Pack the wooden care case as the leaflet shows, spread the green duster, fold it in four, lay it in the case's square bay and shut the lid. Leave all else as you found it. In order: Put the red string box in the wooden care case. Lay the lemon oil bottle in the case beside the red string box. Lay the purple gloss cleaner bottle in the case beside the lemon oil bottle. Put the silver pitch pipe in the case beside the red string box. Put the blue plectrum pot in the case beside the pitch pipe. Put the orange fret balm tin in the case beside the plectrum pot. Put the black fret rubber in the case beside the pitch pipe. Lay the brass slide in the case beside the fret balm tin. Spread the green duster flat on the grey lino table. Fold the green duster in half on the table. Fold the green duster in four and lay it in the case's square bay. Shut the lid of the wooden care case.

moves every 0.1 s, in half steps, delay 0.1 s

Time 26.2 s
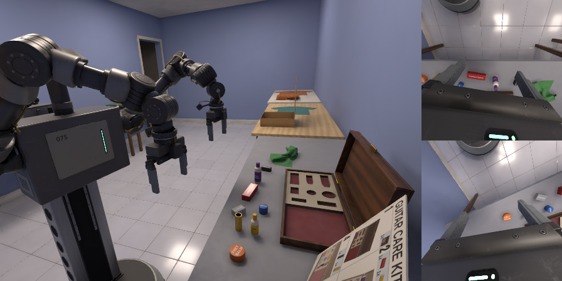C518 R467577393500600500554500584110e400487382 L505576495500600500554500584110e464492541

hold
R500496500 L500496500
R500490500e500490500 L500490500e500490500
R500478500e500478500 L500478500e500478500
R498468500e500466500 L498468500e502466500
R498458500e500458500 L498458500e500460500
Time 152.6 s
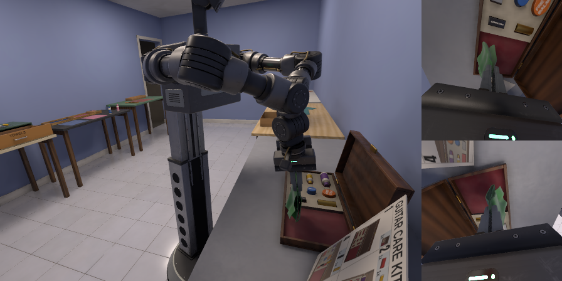C518 R563592397519598509407515533003e498496375 L572592421509598481593485467004e599502480

hold
hold
hold
hold
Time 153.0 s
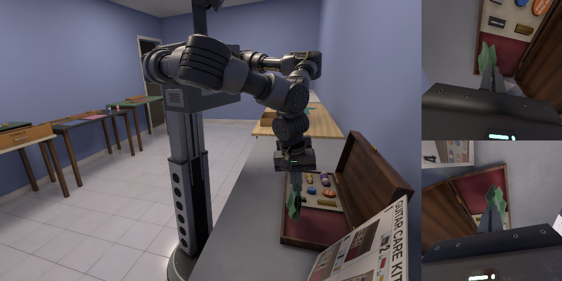C518 R563592397519598509407515534003e498496375 L572592421509598481593485467004e599502480

hold
hold
hold
hold
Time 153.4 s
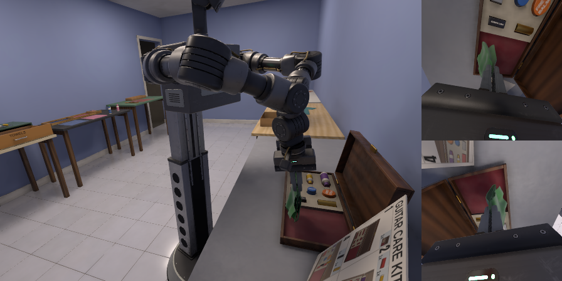C518 R563592397519598509407515533003e498496375 L572592421509598481593485467004e599502480

hold
hold
R512502496500500498500 L514502496500500498500
R530502490498500496500 L530502490500500496500
R556506480498500494500 L556506480498500494500
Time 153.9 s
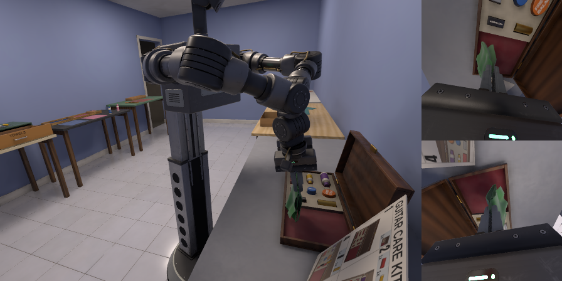C518 R566592397520598509407516533003e499497376 L574592421510598481593484467004e599502480

R576508469496502492500 L576508471496500492500
R590510465496502490500 L592510465496500490500
R596510463496502488500 L598510463496500490500
R598510461496500488500 L598510461496502488500
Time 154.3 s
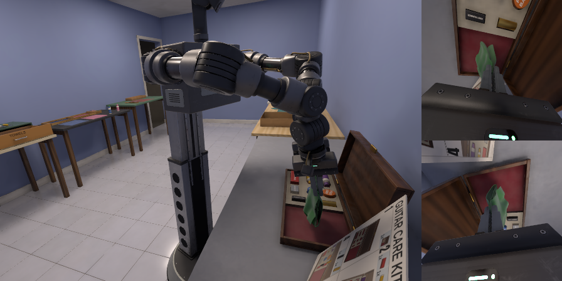C518 R582594390526596507408522533003e508500382 L591594414516597479592478467004e600503481

R592512463496500488500 L592512463496502488500e492508496
R576522469496502490500 L576522469496500490500e486512492
R556532478496502492500 L558534478496500494500
R522548490498502498500 L522548490498500498500
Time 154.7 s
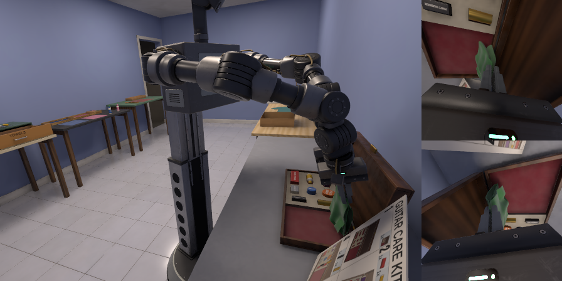C518 R597598384531595505410528533003e519506392 L606598408521595477590472467004e598506479

R492556502500500504500 L492556502500500502500
R462558512502500510500 L462558512504500508500
R446554518504500514500 L446554518506500514500
R438554520506500516500 L436554522506500518500
